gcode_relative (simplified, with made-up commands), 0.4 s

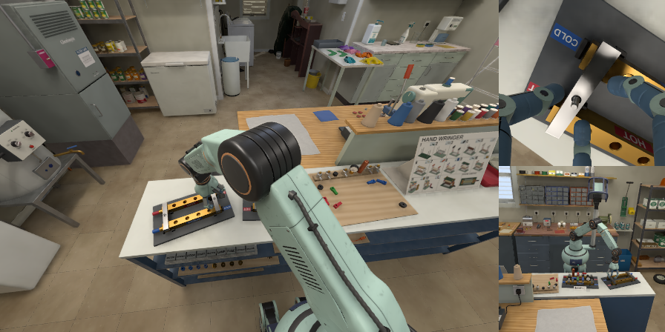R 471 322 70, 7 -8 -99, -27 96 -10, 46, tips 0 -28 146, 33 17 149, -24 14 146. Base. Head -6 47. Camera 52 202 715, 68 -7 -73, -11 -99 0

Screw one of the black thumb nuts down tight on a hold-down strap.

G91 G1 X5.3 Y-63.0 Z53.8 A0.2 B0.0 C-1.2 S39.6
M100 (index) -14.1 -4.9 -2.2
M100 (middle) 0.1 0.0 1.1
